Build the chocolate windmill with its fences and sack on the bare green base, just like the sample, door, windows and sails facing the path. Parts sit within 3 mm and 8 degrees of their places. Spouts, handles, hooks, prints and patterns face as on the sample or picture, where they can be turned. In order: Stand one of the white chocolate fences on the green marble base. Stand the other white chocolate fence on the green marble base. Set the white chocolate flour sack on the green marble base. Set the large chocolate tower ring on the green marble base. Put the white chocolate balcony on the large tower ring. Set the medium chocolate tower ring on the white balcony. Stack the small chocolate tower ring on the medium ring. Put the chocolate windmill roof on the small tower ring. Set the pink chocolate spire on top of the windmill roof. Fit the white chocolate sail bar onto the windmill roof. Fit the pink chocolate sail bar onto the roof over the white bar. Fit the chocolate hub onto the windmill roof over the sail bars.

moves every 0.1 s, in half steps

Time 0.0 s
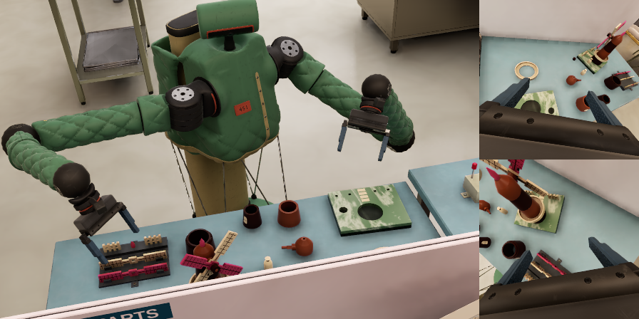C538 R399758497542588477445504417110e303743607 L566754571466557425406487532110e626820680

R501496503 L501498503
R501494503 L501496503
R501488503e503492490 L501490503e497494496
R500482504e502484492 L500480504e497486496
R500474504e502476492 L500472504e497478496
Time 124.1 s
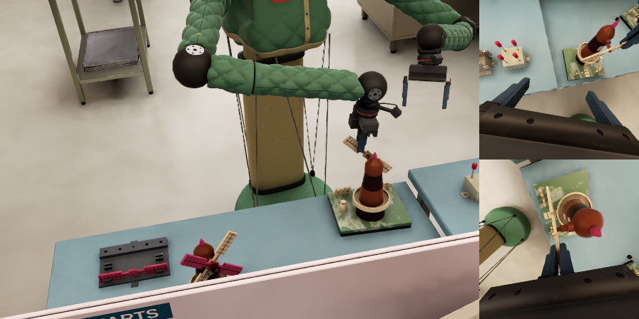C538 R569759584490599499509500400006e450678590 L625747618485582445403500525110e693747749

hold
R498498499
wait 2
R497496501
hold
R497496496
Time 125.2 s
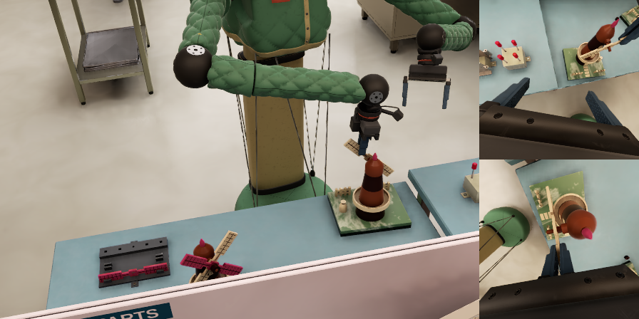C538 R569759581490599499509500400006e451678590 L625747618485582445403500525110e693747749

R499496490
hold
hold
hold
hold
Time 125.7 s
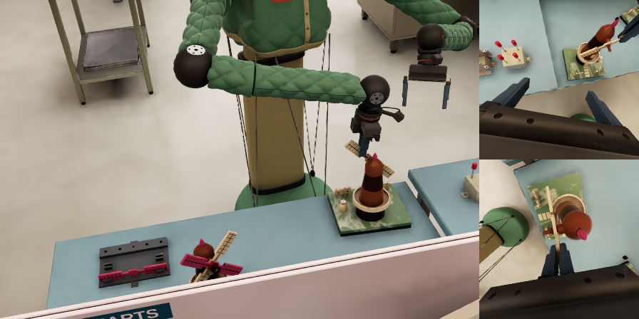C538 R569759579490599499509500400006e451678590 L625747618485582445403500525110e693747749

R497498501500500500514
hold
hold
hold
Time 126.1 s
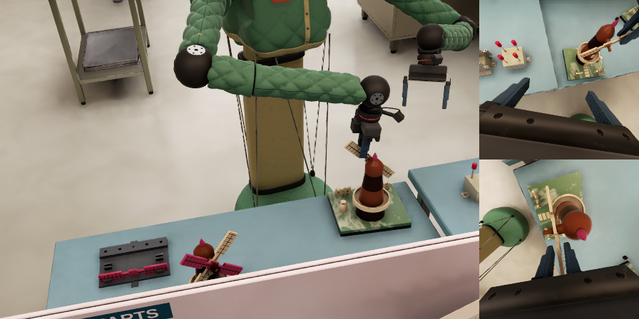C538 R569759579490599499509500400020e451678590 L625747618485582445403500525110e693747749

hold
hold
R499484502
R499472502
R500456500
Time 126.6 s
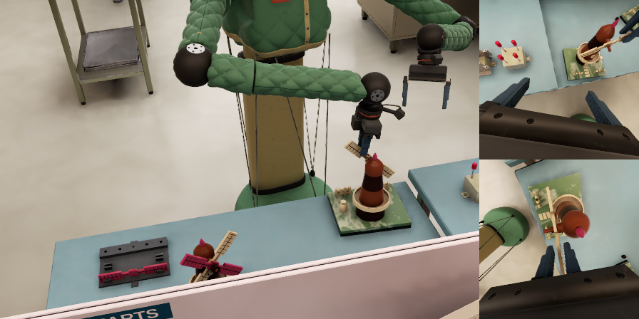C538 R569756579490599499509500400020e451677590 L625747618485582445403500525110e693747749

R498448499500504500500
R490440490498512499500
R475440479496522498500
R457444465496530500500e474472502
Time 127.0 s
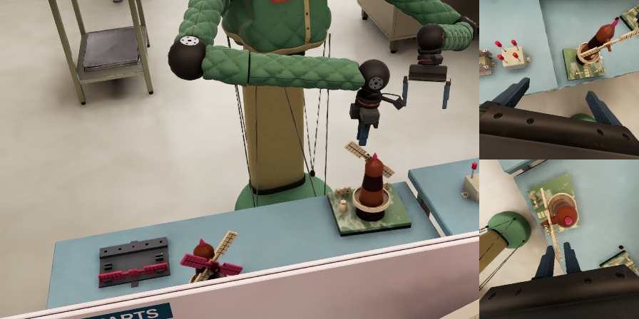C538 R567744576490600498498498400020e448671590 L625747618485582445403500525110e693747749

R445452459496536500500
R434462457494538499500
R427470458494540499500
R422480460494540499500
